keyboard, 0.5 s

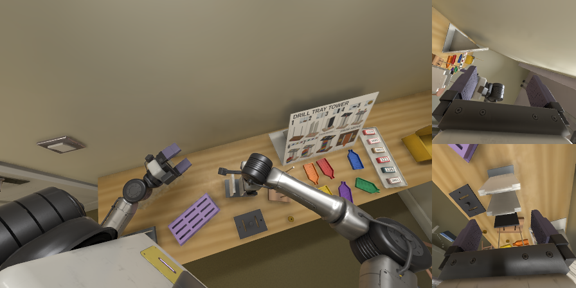R 121 657 122, 1 100 0, -6 0 100, 94. L -120 550 184, 76 -4 65, -21 -96 18, 94. Base. Camera 867, 0 92 39, 100 0 0

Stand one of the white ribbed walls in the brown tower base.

R> f7 s1
